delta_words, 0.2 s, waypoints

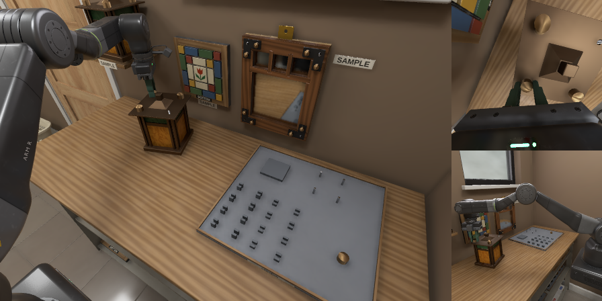R -289 406 811, 0 100 0, 9 0 -100, 25. Base. Camera 596, -2 66 75, 100 3 0

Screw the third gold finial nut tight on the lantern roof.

R right 1 up 1 near 1 cw 3 open 7 B500500500
